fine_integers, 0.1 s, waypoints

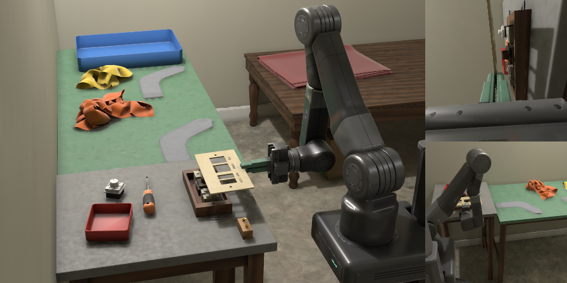R 340 -220 77, 100 0 -3, -3 1 -100, 3. Base. Camera 758 1290 960, -19 -87 -45, -98 21 -1
34028,-22028,7732,-12276,12383,-11872,342,0,0,0

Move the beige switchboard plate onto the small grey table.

29034,-22004,6883,-12373,12360,-11916,0,-2,14,3
